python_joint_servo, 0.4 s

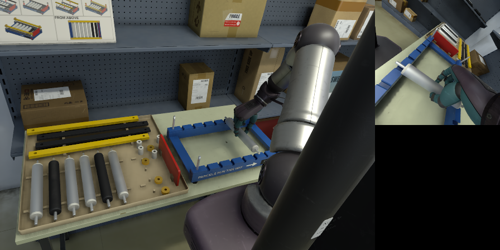R joints 41 60 5 71 25 75 -140, 492 -241 86, 0 0 -100, 0 100 0, 14, tips 18 28 124, 18 68 126, 6 45 63, -10 43 56, -22 42 51. Torso joints 664. Base. Camera -157 358 710, 71 -38 -59, -39 -91 13
arm.servo_j([0.722, 1.053, 0.084, 1.235, 0.443, 1.308, -2.451])
arm.gripper.move(0.014)
arm.move_thumb(0.018, 0.028, 0.124)
arm.move_index(0.018, 0.068, 0.126)
arm.move_middle(0.006, 0.045, 0.063)
arm.move_ring(-0.010, 0.043, 0.056)
arm.move_little(-0.022, 0.042, 0.051)
torso.move(0.664)
base.move(0.000, 0.000, 0.000)

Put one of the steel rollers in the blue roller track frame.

arm.servo_j([0.720, 1.052, 0.085, 1.239, 0.443, 1.303, -2.450])
arm.gripper.move(0.000)
arm.move_thumb(0.021, 0.053, 0.115)
arm.move_index(0.019, 0.042, 0.116)
arm.move_ring(-0.011, 0.042, 0.056)
